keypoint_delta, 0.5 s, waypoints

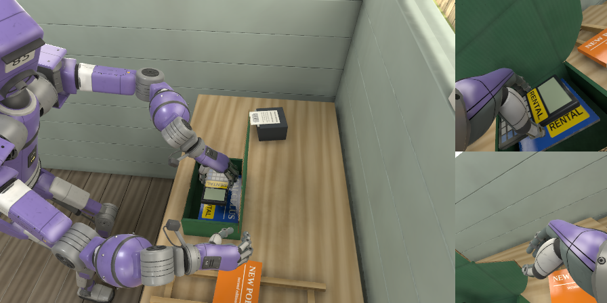R 13 764 419, 36 50 79, 91 0 -42, 24, tips 15 27 125, 21 67 125, 4 67 125, -12 67 122. L -44 861 657, 2 100 1, -99 2 14, 72, tips 15 -3 124, 21 -90 126, 4 -91 125, -12 -90 121. Base. Camera 984, -1 74 68, 100 1 0

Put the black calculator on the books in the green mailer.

R498500501499501501507500496t500500500i500499500m500499500r500500500 L498524500517501497488500503t500467496i500518499m500509499r500506500 B500500500
